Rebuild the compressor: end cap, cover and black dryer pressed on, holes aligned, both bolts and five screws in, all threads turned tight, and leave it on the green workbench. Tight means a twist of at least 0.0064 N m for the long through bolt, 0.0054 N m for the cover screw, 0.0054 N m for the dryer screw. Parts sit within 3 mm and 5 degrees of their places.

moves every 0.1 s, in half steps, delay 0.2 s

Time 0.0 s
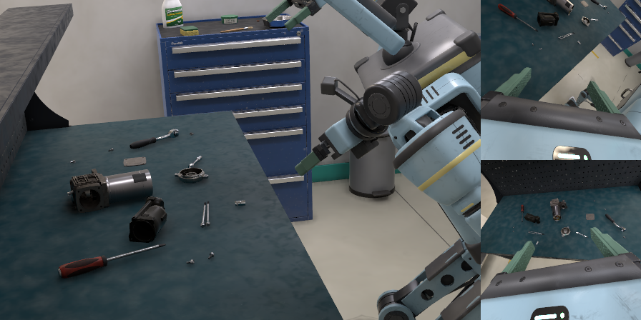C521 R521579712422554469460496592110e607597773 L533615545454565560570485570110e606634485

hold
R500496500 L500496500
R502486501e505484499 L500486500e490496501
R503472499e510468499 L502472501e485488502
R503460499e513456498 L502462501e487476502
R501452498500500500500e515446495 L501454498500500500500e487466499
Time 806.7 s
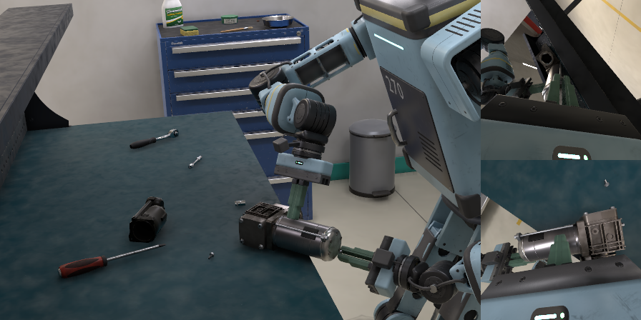C521 R521661580475590464418500557000e515616673 L547680576419499558451554432006e648640510

L502500501535502477507
L500500500574502451500
L499498502590502439500
L499496502587502440500
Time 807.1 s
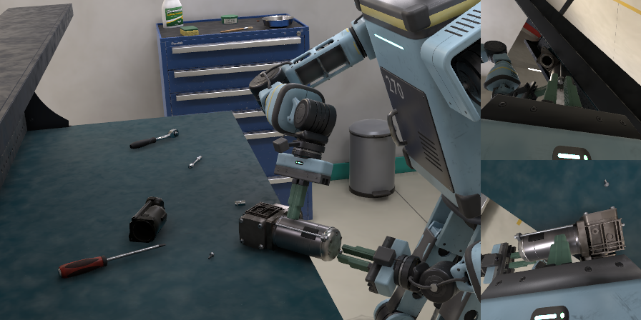C521 R521661580475590464418500557000e515616673 L548680576419499558455566439013e648640510

L498498499555500463500
L499500497513500489486
L498502499465500523500
L498502499425500551500
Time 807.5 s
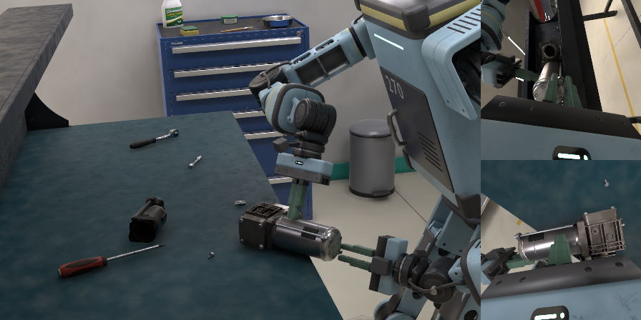C521 R521661580475590464418500557000e515616673 L548679576419499558480594472008e644638506

L498504496409498562500
L498502496414498558500
L499502497445500537500
L500500500487500511510
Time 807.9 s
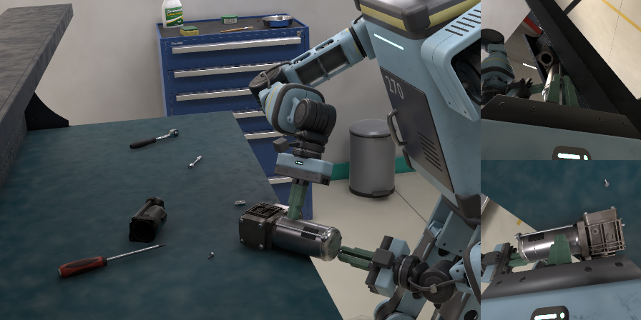C521 R521661580475590464418500557000e515616673 L547680576419500558448546428006e649640512

L502498501537500478507
L501498503575500449500
L499498502591502438500e480492472
L500498500586502442500
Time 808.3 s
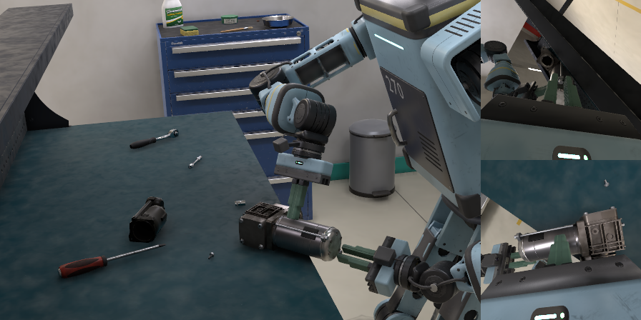C521 R521661580475590464418500557000e515616673 L548680576419499558452557434013e649640512

L498500499555502463500
L498502499515500490486
L498502499465500523500
L498502499426500549500
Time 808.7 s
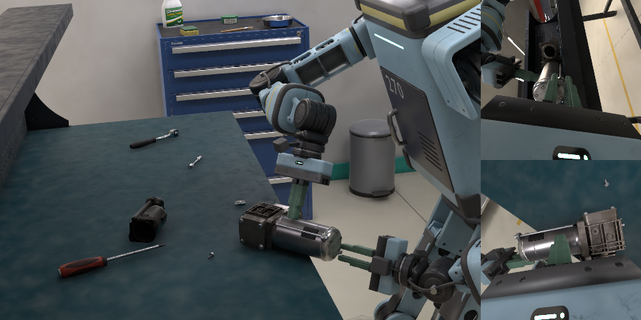C521 R521661580475590464418500557000e515616673 L548679576419500558480594472008e645638506

L498502496410498561500
L498502496413498560500
L499502497448500536500
L500500500483500513500
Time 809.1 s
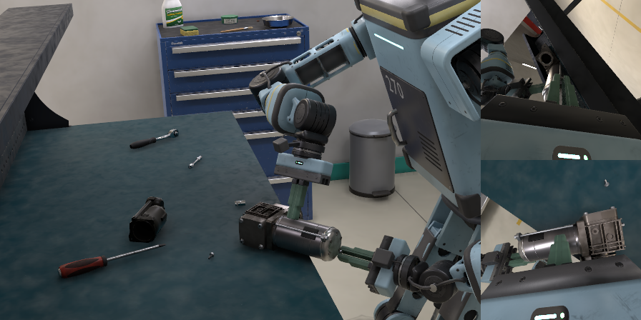C521 R521661580475590464418500557000e515616673 L547680576419500558448546428006e649640512

L500500500
hold
L500500500508500495510
L502498501541500474507
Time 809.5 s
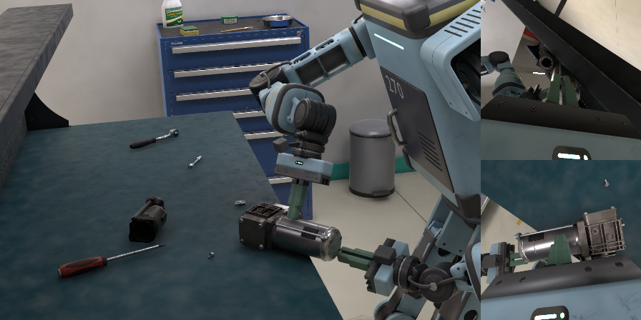C521 R521661580475590464418500557000e515616673 L547680576419499558446536424006e650640513

L503498502576502450500
L500500500590502439500
L498498499586502442500
L500500500555500463500
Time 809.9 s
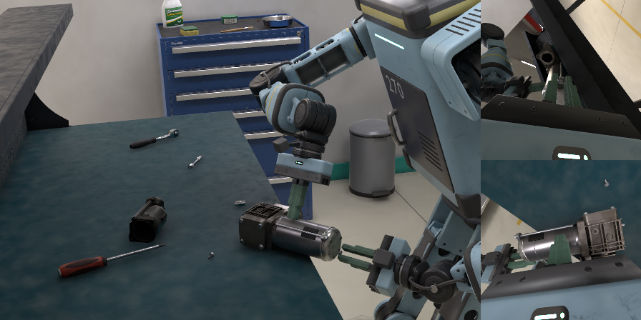C521 R521661580475590464418500557000e515616673 L548680576419499558460574446013e648640510

L500502500513500489486
L498502499465500523500
L497502498425500551500
L497504498409498562500
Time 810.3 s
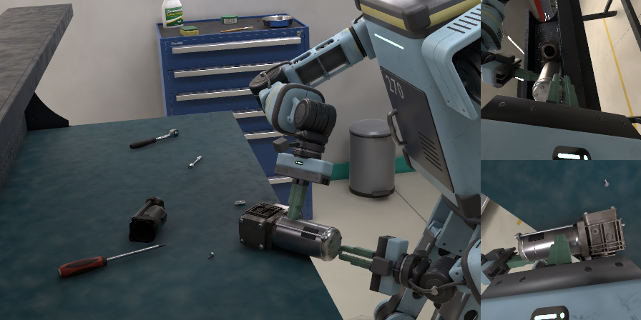C521 R521661580475590464418500557000e515616673 L548680576419499558473589463006e646639507

L498502496414498558500
L498500499445498537500
L498500499485500510510
L499498502535502477507
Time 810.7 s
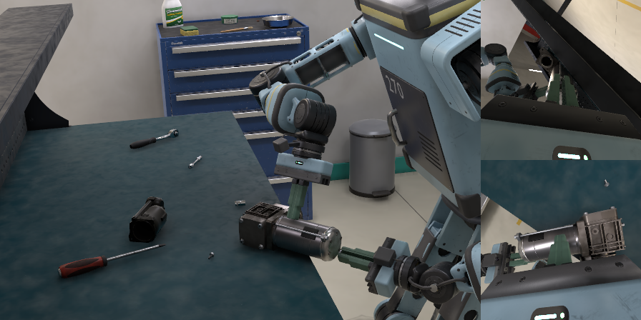C521 R521661580475590464418500557000e515616673 L547680575418499558446538425006e650640513

L501498503576502450500
L502498501591500440500
L500498500586500442500
L498498499555502463500
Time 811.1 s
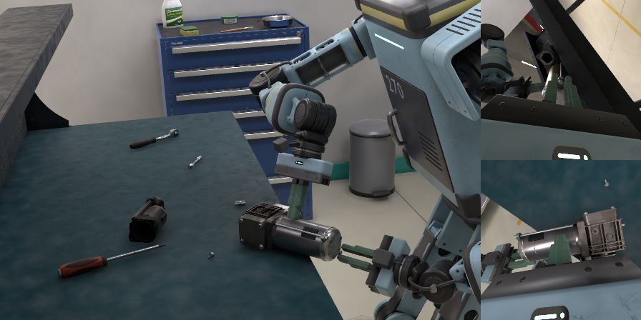C521 R521661580475590464418500557000e515616673 L548679576418499558465580452013e647639508

L498500499515502490486
L498502499465500523500
L497504498426498549500
L498504496410498561500
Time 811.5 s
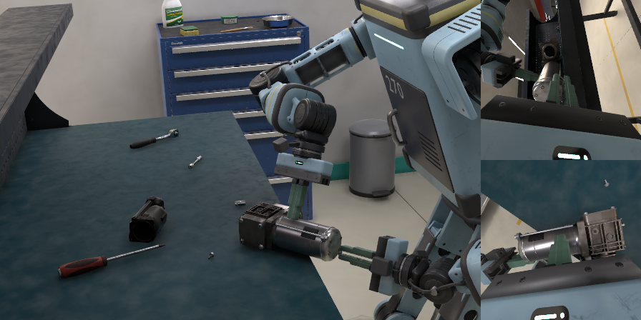C521 R521661580475590464418500557000e515616673 L548679576419499558473589463007e645639507

L498502496413498560500e526510539
L499502497445500537500
hold
L500500500
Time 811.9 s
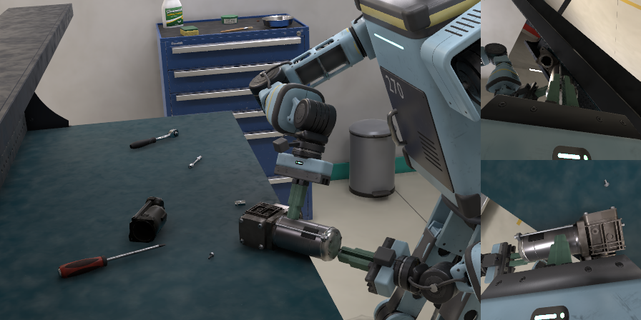C521 R521661580475590464418500557000e515616673 L547680575419499558446538425006e650640513

hold
L500500500508500495510
L501500503535500477507
L499498502563500456500
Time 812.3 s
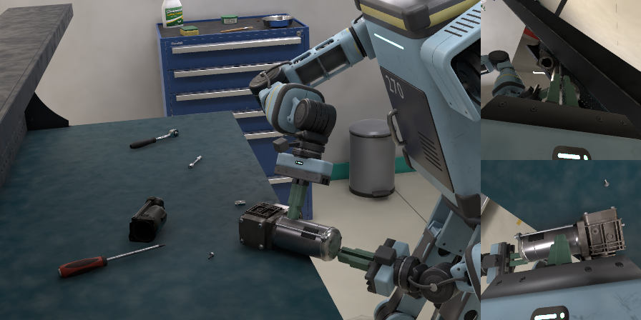C521 R521661580475590464418500557000e515616673 L547680575419499558446538425008e650640513

L500498500577502448500
L500498500575502449500
L500500500547500468500
L498500499511500493486
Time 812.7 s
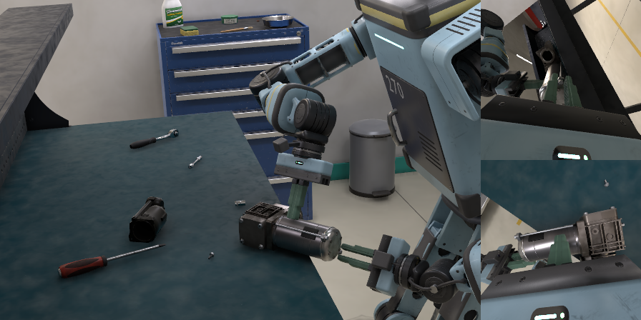C521 R521661580475590464418500557000e515616673 L548679576419499558466582453013e647639509

L498502499465500523500
L498502496426500549500
L498502496409498562500
L498502496413498560500
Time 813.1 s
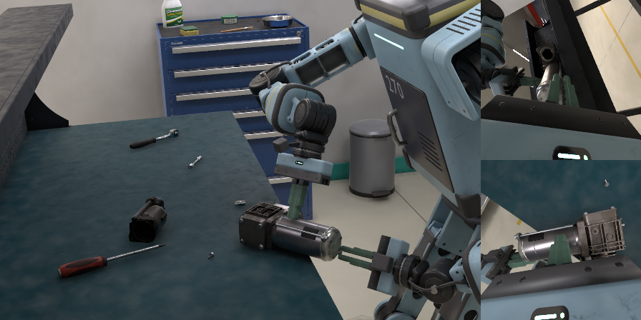C521 R521661580475590464418500557000e515616673 L548680576419500558459571443007e647639509

L498502499446500535500
L500500500482500510500
L500500500
L500500500500500500500
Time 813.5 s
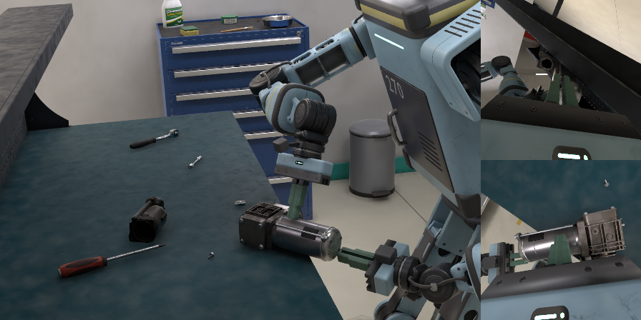C521 R521661580475590464418500557000e515616673 L547680575418500558444528422006e650641514

L500500500500500500510
L500500500500500500508
hold
hold
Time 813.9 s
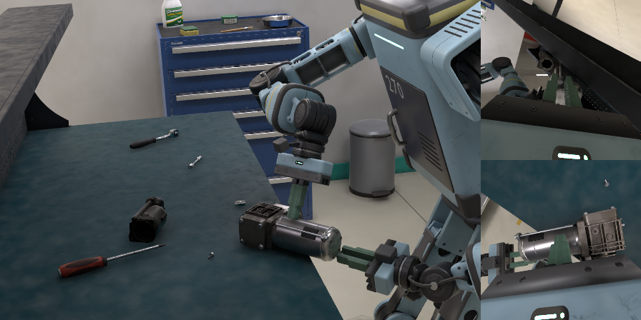C521 R521661580475590464418500557000e515616673 L547680576418500558444527422014e651640514

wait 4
L498502499
hold
hold
hold
R495480504504500498540 L519502483
R484446511507498497540 L538500467498500503503
R453446521509492496540 L534492462483500513500
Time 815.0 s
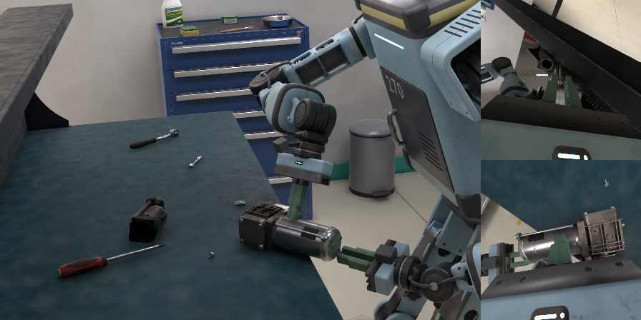C521 R521661580475590464418500557000e515616673 L547680576418500558444527422014e650641514

R426478538513486494540 L516486465466500522500
R410498546517484491540 L493478465450500533500
R401506548519482492540 L478472463437500544500
R402506546519482492534 L474472461430498547500
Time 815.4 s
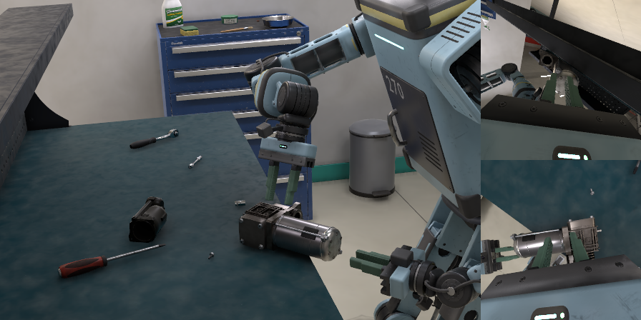C521 R512652585480593469415499552042e512608677 L553679568419500558442512419017e656635511

R404506548519482492500 L474472461430498547500e506504510
R401506548520482493500 L473472463433498546500
R401506548520482493500 L471470462432498548500
R401504548519482492500 L471468462430498547500
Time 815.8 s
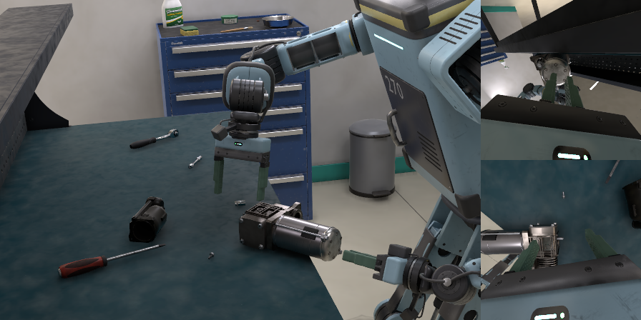C521 R491653596490597480408498540090e510601682 L548672559419500558449452429017e657634511

R403506549519484492500 L473470463431500545500
R407504547517484494500 L475472464434500544500
R411502544517484494500 L475474464437498544500
R440502530514488497500 L475472464436498545500
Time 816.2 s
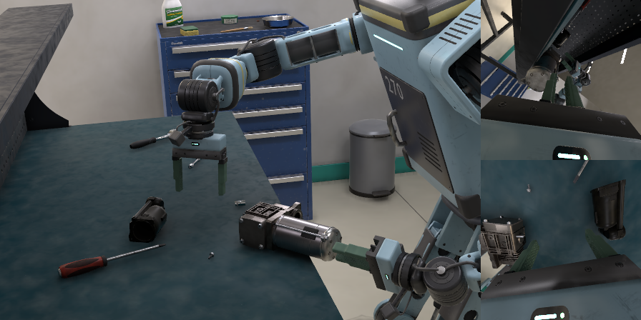C521 R467654608499600494403500526090e508595675 L540665550419500558480406472017e656636512

R478502510 L473470463433500546500
L473470463431498545500
L473470463431498545500
L473472463432500548500
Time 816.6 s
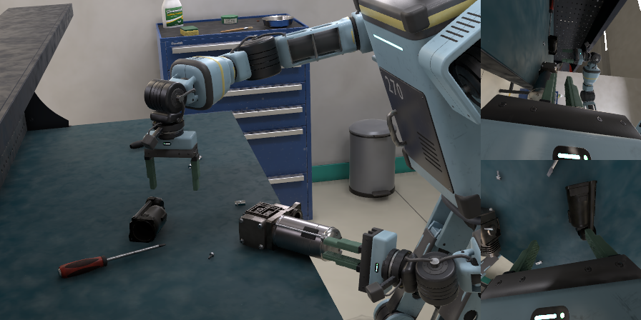C521 R457654613501600501402501519090e508593669 L534658542419500558516404522017e653639513

L474472461432500548500
L474470461432498548500
L473468463430498547500
L473470463430498547500
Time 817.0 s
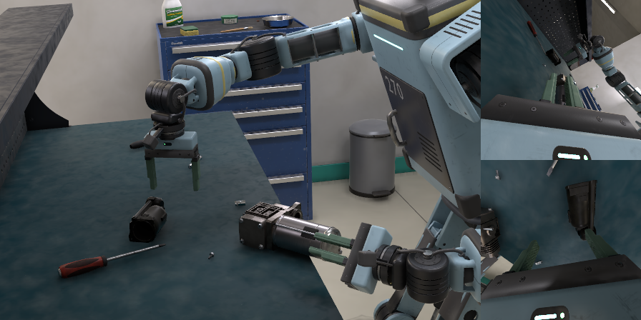C521 R457655613501600502402501519090e508593669 L528652534419500558547439564017e647643515

L473472463433500546500
L482482475456500530500
L493494491484500511500
hold
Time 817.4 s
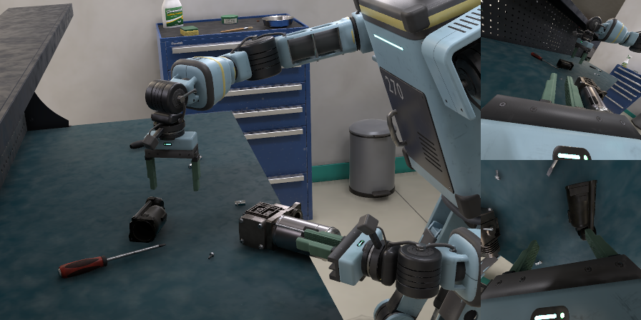C521 R457655613501600502402500519090e508593669 L522645526419499558558496581017e640646515

L500500500
hold
hold
hold
L502500501
